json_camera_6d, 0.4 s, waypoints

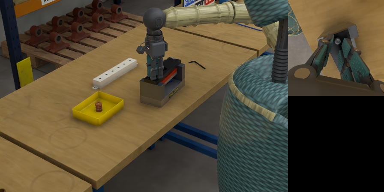R 45 -92 1931, 2 86 51, -38 -46 80, 22. Base. Camera 1051, -3 -86 -51
{"arm": {"position": [0.045, -0.092, 1.931], "rotation": [-0.925, 0.212, -0.316, -0.379, -0.463, 0.801], "gripper": 0.022}, "base": [0.000, 0.000, 0.000]}

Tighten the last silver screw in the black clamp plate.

{"arm": {"position": [0.037, -0.096, 1.937], "rotation": [-0.377, 0.478, -0.794, -0.926, -0.170, 0.338], "gripper": 0.022}, "base": [0.000, 0.000, -0.001]}
